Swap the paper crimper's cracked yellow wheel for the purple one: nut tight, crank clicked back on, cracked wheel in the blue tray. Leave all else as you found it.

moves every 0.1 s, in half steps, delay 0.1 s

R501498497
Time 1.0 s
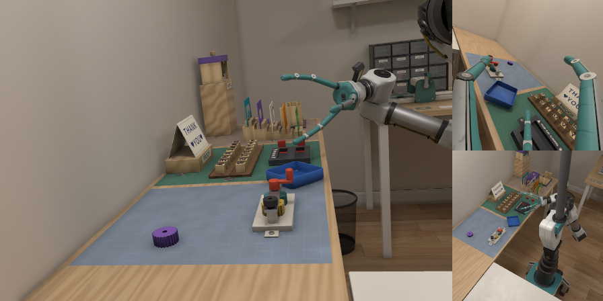C514 R543536497418507444444506583175t500404700i583548700m417548700e670573496

R500496494t500506500i495497500m505497500
R497494491t500512500i490494500m510494500
R496494489t500512500i490494500m510494500
Rt500511500i491495500m509495500
Rt500511500i490495500m510495500
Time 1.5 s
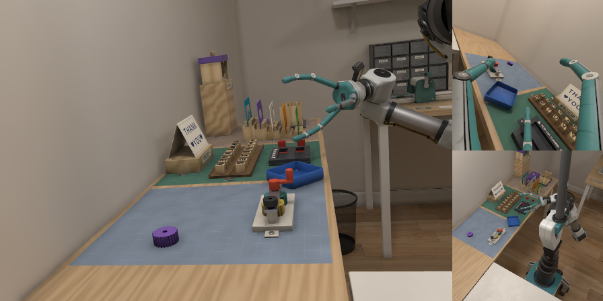C514 R543536496418507444444506583156t500416700i573542700m427542700e670573496

Rt500511500i491495500m509495500
Rt500511500i491495500m509495500
Rt500511500i491494500m509494500
Rt500511500i491494500m509494500
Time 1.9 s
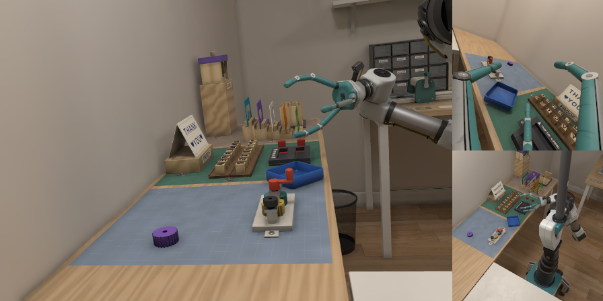C514 R542536495418507444444506583129t500430700i562536700m438536700e670573496

Rt500511500i490494500m510494500
R501496496t500511500i490495500m510495500
Rt500511500i490495500m510495500
R503496495t500512500i490494500m510494500
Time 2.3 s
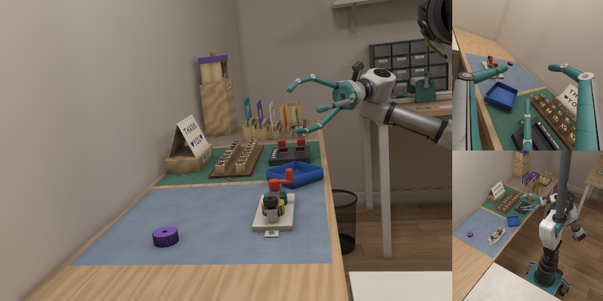C514 R542536495418507444444506583100t500445700i549528700m451528700e670573496

Rt500512500i490494500m510494500
Rt500512500i490494500m510494500
Rt500512500i489494500m511494500
Rt500512500i489494500m511494500
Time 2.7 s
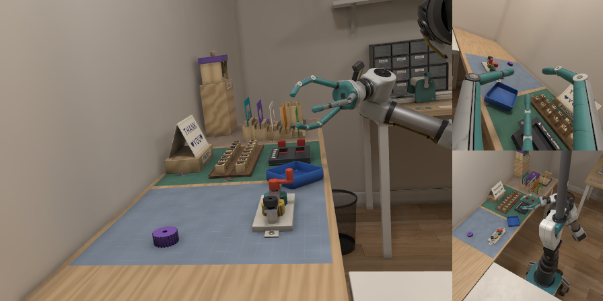C514 R543536495418507444444506583070t500461700i537521700m463521700e670573496

Rt500506500i489494500m511494500
Rt500506500i495497500m505497500
Rt500501500
Rt500507498i494496498m506496498
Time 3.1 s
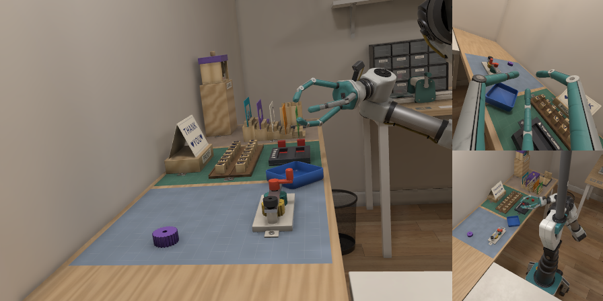C514 R543536495418507444444506583043t500472700i524514700m476514700e670573496

R498496494500498500500t500502499i497498499m503498499
R494494487499496503500t500507499i492495498m508495498
R489490479499490503500t500498501i502501501m498501501
R480486467497486505500
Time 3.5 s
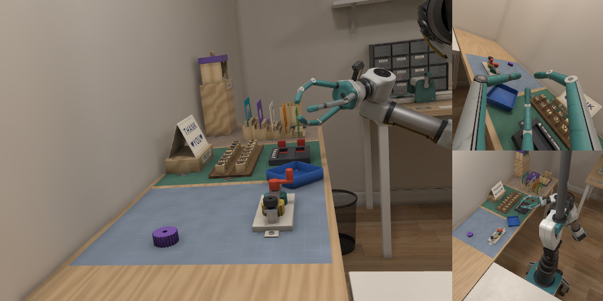C514 R542535495418507443443506582032t500477699i520511698m480511698e670573497

R476482453497480505500
R470480443496474506500
R469476432496468506500
R468474422496462506500
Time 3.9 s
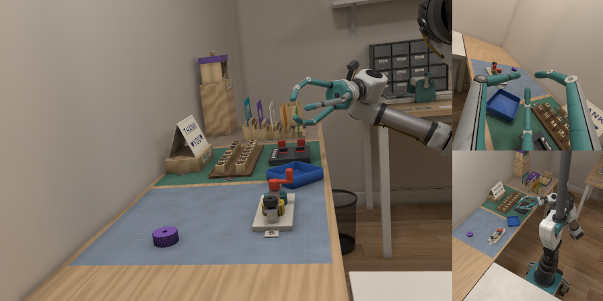C514 R539533488424504435436506576038t500475699i522513699m478513699e664576501

R468472412497458505500
R472472404501456504500e401508569
R473458400499456504500e393504572
R476438396494456506500e386498570
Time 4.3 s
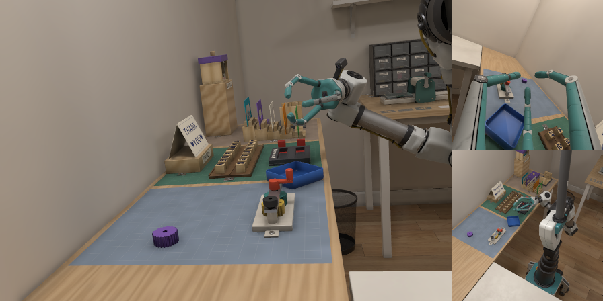C514 R535529474439500420421505561038t500475699i522513699m478513699e650578510

R479416393486458509500e378494564
R485404391484458508500e375488561
R493402391484458503500e372478560
R501406390487458500500e370468558
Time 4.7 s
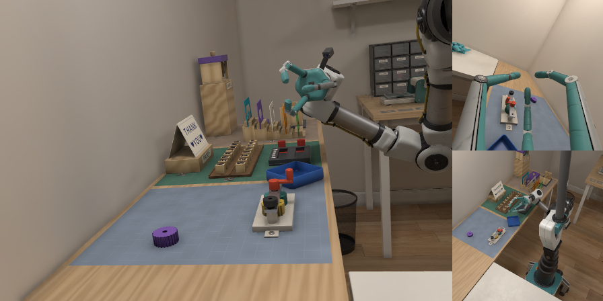C514 R532517457460494409408504540038t500475699i522513699m478513699e631578521

R510414391490458495500e372458558
R517426393495458491500e376450558
R521438398498460488500e383440558
R523450404503464484500e389430558
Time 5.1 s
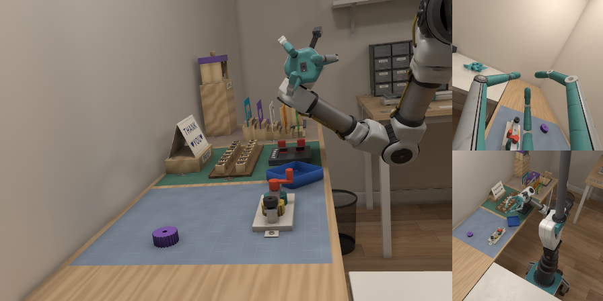C514 R534503440482488402402508517038t500475699i522513699m478513699e610572530

R523464410506468481500e397424558
R521476417511470477500e405416555
R517488425514474474500e415412554
R514498434516480473500e424408551
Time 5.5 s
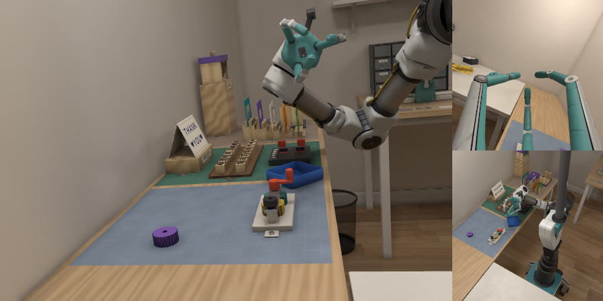C514 R539497425501492400401517498038t500475699i522513699m478513699e592560539

R508508442518484473500e436408549
R503516453520490472500e446408548
R497522461521494474500e454408545
R492526469521498474500e463412540
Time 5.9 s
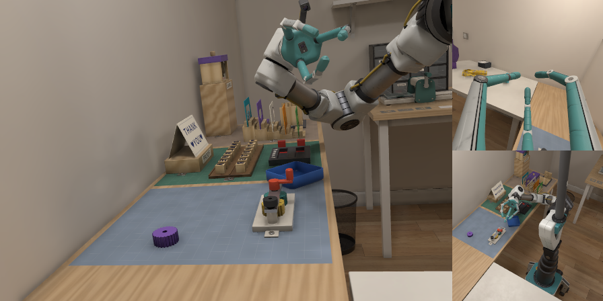C514 R541498415511500401406532490038t500475699i522513699m478513699e580546546

R488528477519500475500e472416537
R484528484520504477500e479422532
R484526489518506479500e485430530
R483524493517506482500e490438527
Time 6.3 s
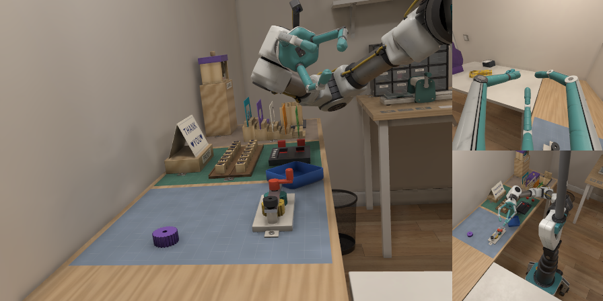C514 R540503411512509401412546493038t500475699i522513699m478513699e574532552

R482522498514506485500e495446523
R483520499510506486500e498454520
R485516501509506489500e501464516
R489512499508506491500e503472514
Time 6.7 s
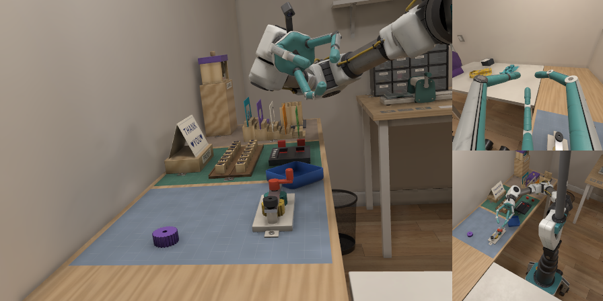C514 R536508411510516402416554500038t500475699i522513699m478513699e571523555

R494506500e503482509
R497504499
hold
hold
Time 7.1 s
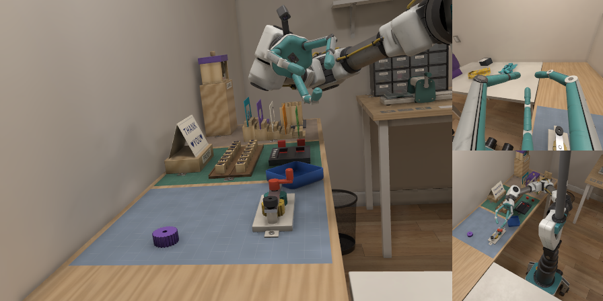C514 R535509412509519402418558504038t500475699i522513699m478513699e571519557

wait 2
R503500495502500499500
R508506491507496496500
R514518485514492491500e482494489
R521534480525488485500e468488481
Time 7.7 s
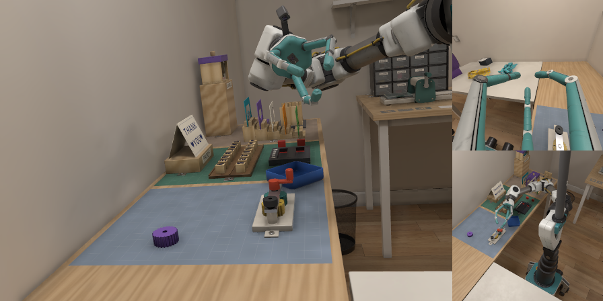C514 R535510411509520402419558504038t500475699i522513699m478513699e571518557

R524550477537486479500e452482470
R525566479551486476500e438470460
R518582485565488474500e426456449
R507596496579496471500e419446441
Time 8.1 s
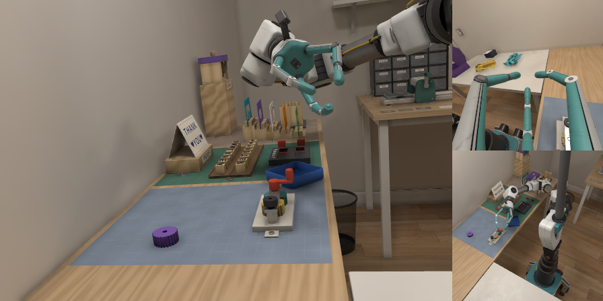C514 R539518409518534408424565509038t500475699i522513699m478513699e564515552

R491602511590506474500e416434433
R472600529598520478500e418424426
R453592543602532485500e423418422
R437576557601544493500e432414422
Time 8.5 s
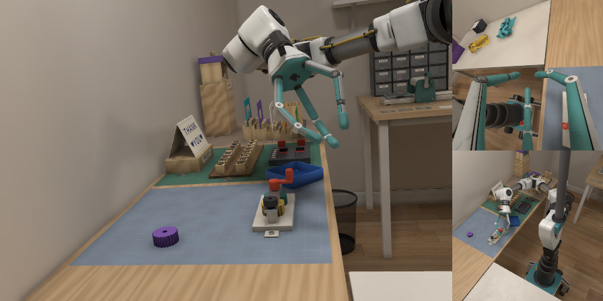C514 R539536411526568431434565539038t500475699i522513699m478513699e551506542

R426556563598550503500e438414422
R423534566588554511500e448418427
R426516563577554516500e459426434
R434502556563548519500e471438444
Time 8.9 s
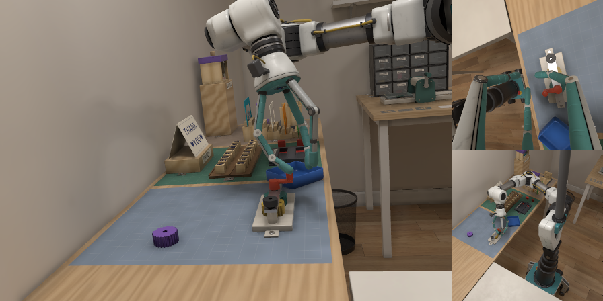C514 R527549423515594470450534580038t500475699i522513699m478513699e540493529

R449494542546538518500e479454456
R465492529530526515500e488468470
R482494515518516509500
hold
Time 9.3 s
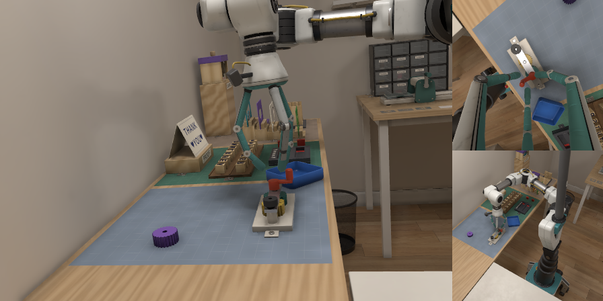C514 R517550433502600496469504595038t500475699i522513699m478513699e536485522

hold
hold
hold
R502506499500494500500t500501500i499500500m501500500
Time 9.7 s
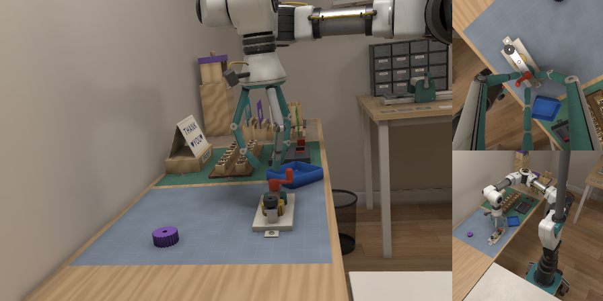C514 R516549434500600500473500596038t500475699i522513699m478513699e536483520

R503514501500490500500
R503526501500490500500
R503534501500492500500
R504538499500494500500
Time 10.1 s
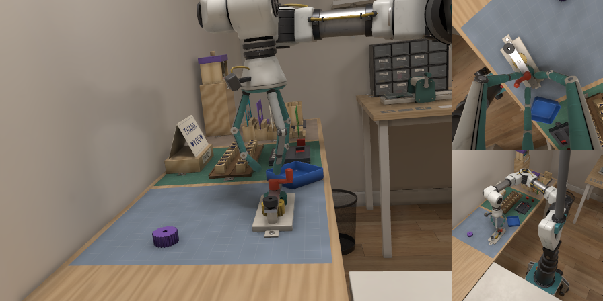C514 R516552435500600500469500595036t500476699i521513699m479513699e536485521

R502540499t500503500i498498500m502499500
R502534499t500505500i496497500m504497500
R502528499t500505500m504497500
Rt500505500i496498500m504497500
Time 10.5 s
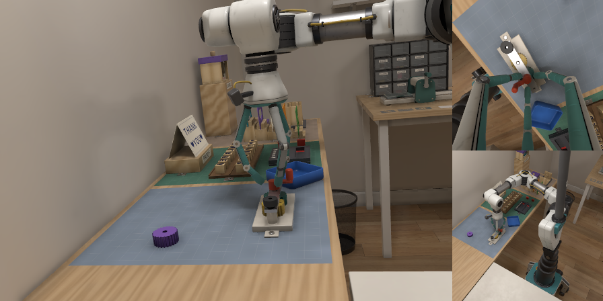C514 R516558435500600500467500594029t500480699i519510699m481511699e536488521

Rt500505500i496498500m504498500
Rt500505500i496498500m504498500
Rt500499500i496498500m504498500
Rt500499500i496498500m504498500
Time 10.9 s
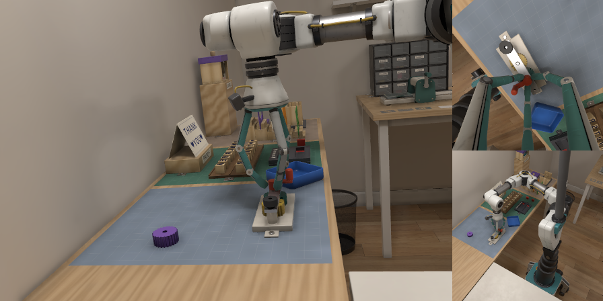C514 R516559435500600500467500594019t500484700i514508699m486508700e536489521

Ri496498500m501500500
Rt500505498i496498498m504498498
Rt500510497i490494496m511494496
Rt500513496i486492494m516491494
Ri485492494
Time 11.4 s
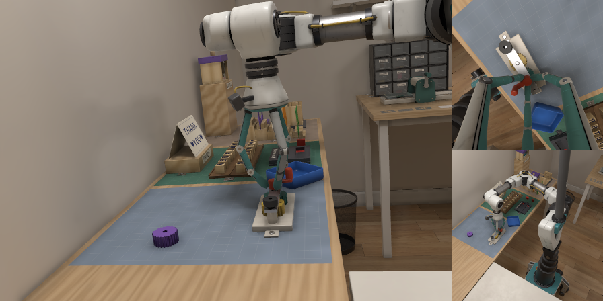C514 R516560435500600500467500594016t500485699i512507699m488507699e536489521

Ri485491494m514491494
hold
Rt500512496i485491493
R501496497i484491493m515490493
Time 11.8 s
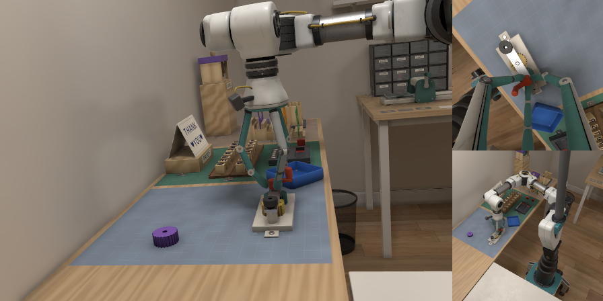C514 R516560435500600500467500594015t500485699i511507699m489507699e536489521

R501494497
R501490497t500513496
R501486497
hold
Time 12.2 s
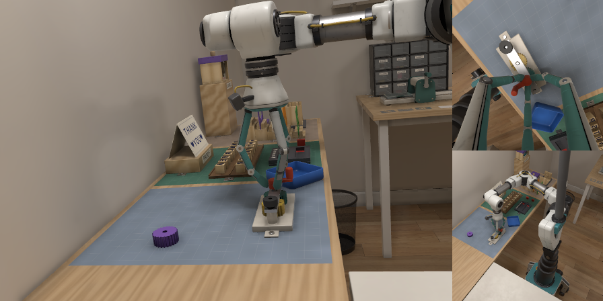C514 R516559435500600500467500594015t500485699i511507699m489507699e536489521

hold
hold
hold
R501486497
R500478500t500512496i486491494m514491494
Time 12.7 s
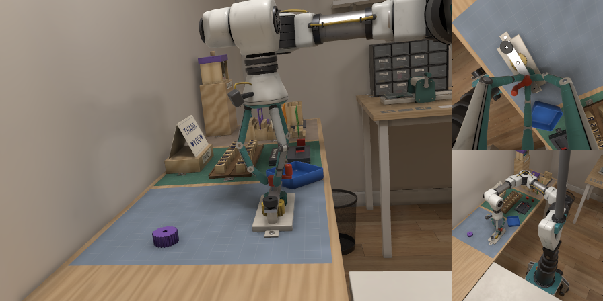C514 R516558435500600500467500594014t500485699i511507699m489507699e536488521

R492474507
R481480519500502500500t500511497i487492495m513491495
R464492537500504500500
R449506555m513492495
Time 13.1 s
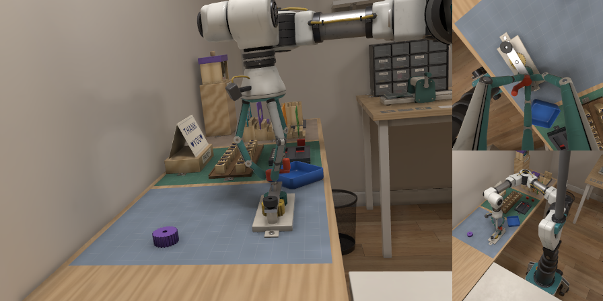C514 R515555436500600500467500594015t500485699i511507699m489507699e536487522

R443518561500506500500
R448528558
R463542540m512492495
R478558522501502502500
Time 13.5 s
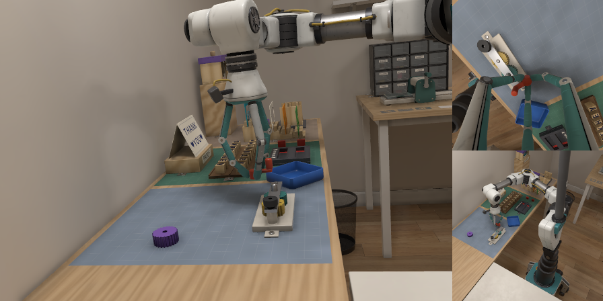C514 R506557445501600499469501595015t500485699i511507699m489507699e539488528

R490564508
R498562501
R499546498
R503532497t500508497i491494496m509494496
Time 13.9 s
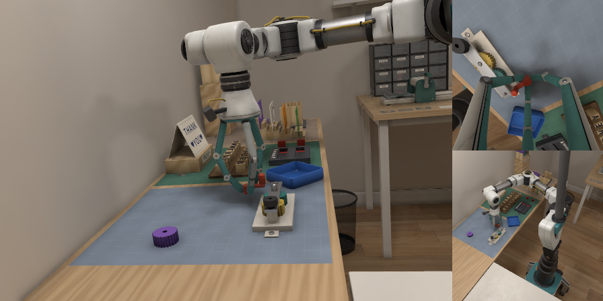C514 R503566448500600500470500595015t500485699i511507699m489507699e540493529

R501516497t500503499i497498499m503498499
Rt500499500i501500500m499500500
Rt500499500i501501500m499500500
Rt500498500i501501500m499501500
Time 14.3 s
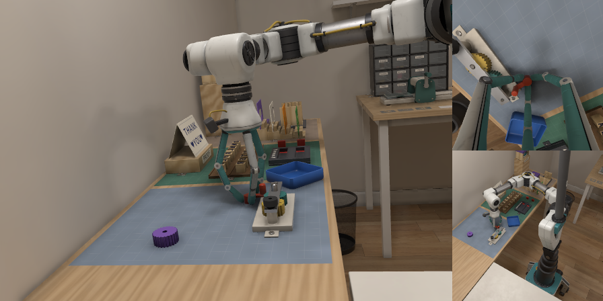C514 R503571448500600500470500595017t500484699i512507699m488508699e540495529

Rt500498500i502501500m498501500
Rt500495500i505503500m495503500
Ri506503500m494503500
Rt500497500
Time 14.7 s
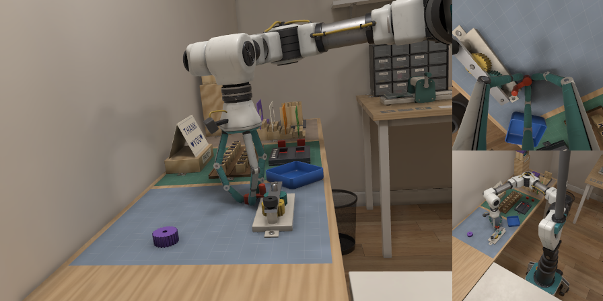C514 R503571448500600500470500595024t500481699i515509699m485509699e540495529

hold
R502490499t500498500i502501500m498501500
R502478499
R501460497
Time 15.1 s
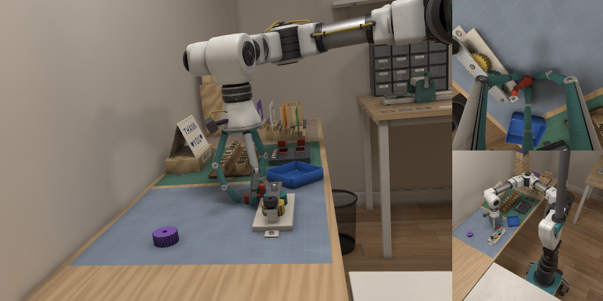C514 R503571448500600500470500595033t500477699i520512699m480512699e540495529

R501442497
R503436495502504499500
R504438492502514499500
R506450481500526500500
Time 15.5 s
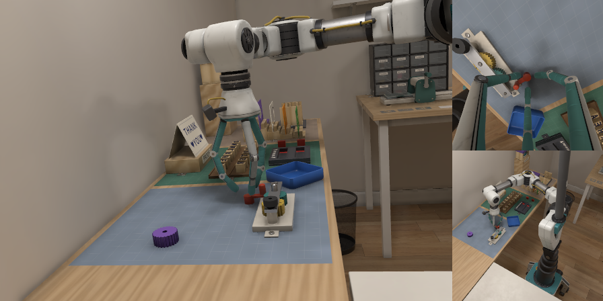C514 R503563448500600500471500596035t500476699i521512699m479512699e540492529

R509460465500538500500
R516470446500546500500
R519478430500550500500
R521484423500552500500
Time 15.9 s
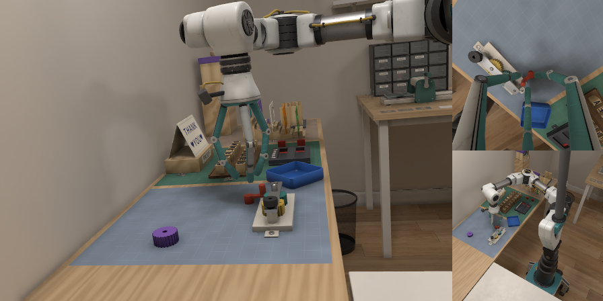C514 R504556444500600500487500599035t500476699i521512699m479512699e538488526

R522488421500552500500
R522488421500552500500e475486439
R523488418500552500500
R523488418500552500500
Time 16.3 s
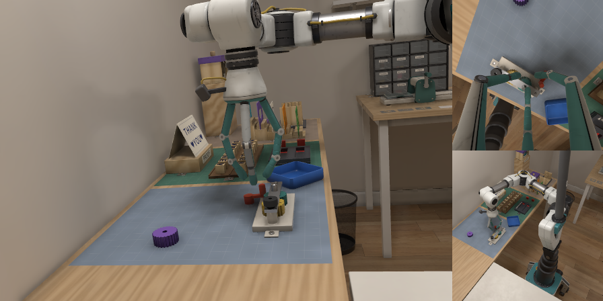C514 R508554432500600500516500599035t500476699i521512699m479512699e534487517

R523490418500552500500
R519496426500552500500
R517508437500550500500
R513520456500542500500
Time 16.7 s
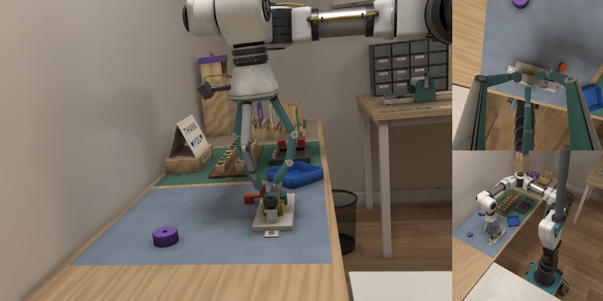C514 R511553420500600500543500590035t500476699i521512699m479512699e531485506

R508532474500532500500
R504534488
R503532495
R503524497500526500500t500504500i496498500m504497500
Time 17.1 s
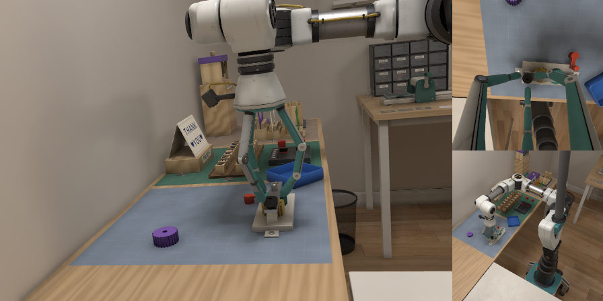C514 R512557414500600500560500580035t500476699i521512699m479512699e529487501

R501512497500562500500
R501504497501576502500t500504500i496498500m504497500
R501500497501560502500t500504500i496498500m504498500
Rt500504500i496498500m504498500
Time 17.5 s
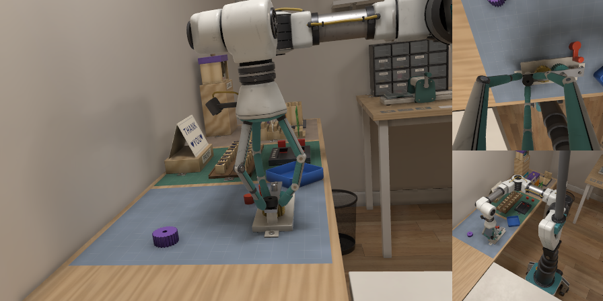C514 R512560414500600500577500563026t500480699i517510699m483510699e529488501

R501498497500512500500t500504500i496497500m504498500
Rt500502500i497498499m503498499
Rt500507497i490495496m509494496
Rt500512495i483491493m516490493
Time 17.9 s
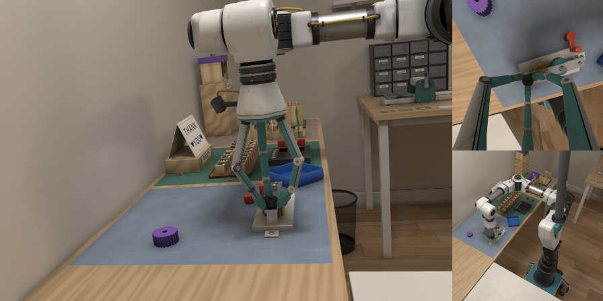C514 R512560414500600500585500552022t500483700i516509700m485509700e529488501

Rt500513495i482490493m517489493
hold
Ri483491493
R502498499500494500500
R502498499500468500500
R502498499500434500500
